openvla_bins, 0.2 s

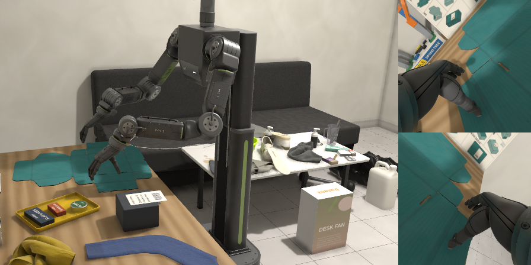R -466 29 2058, 3 95 32, -95 13 -27, 81, tips 13 -10 103, 18 89 104, 3 90 105, -11 90 102, -24 88 86. L -342 152 1693, 3 94 33, 95 -13 28, 81, tips 13 10 103, 18 -89 104, 3 -90 105, -11 -90 102, -24 -88 86. Base. Camera 1499, 3 -95 -31

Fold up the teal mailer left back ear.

128 139 132 128 128 128 255 128 128 128 128 128 128 128 128 128 128 128 128 128 128 128 128 139 132 128 128 128 255 128 128 128 128 128 128 128 128 128 128 128 128 128 128 128 128 128 128
